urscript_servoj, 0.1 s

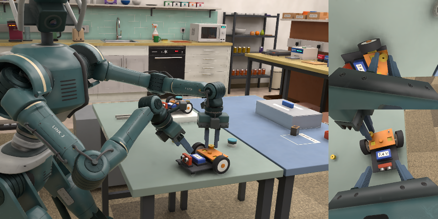R joints 50 12 -60 105 -147 80 30, 482 75 95, 48 43 -77, 66 -75 0, 66. L joints 72 28 -69 69 -109 96 142, 571 194 65, 0 0 -100, 97 26 0, 24. Torso joints 355. Base. Camera 640 -1035 535, -20 94 -27, 98 21 3
servoj([0.8739, 0.2091, -1.0532, 1.8306, -2.5596, 1.3990, 0.5215]) # right
rq_move(102) # right
servoj([1.2596, 0.4941, -1.2059, 1.2086, -1.9055, 1.6670, 2.4834]) # left
rq_move(200) # left
set_torso([0.355])
set_base([0.000, 0.000, 0.0000])

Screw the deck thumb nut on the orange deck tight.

servoj([1.2665, 0.4966, -1.2188, 1.2092, -1.8959, 1.6604, 2.3376]) # left
rq_move(211) # left
set_base([0.000, 0.000, -0.0001])
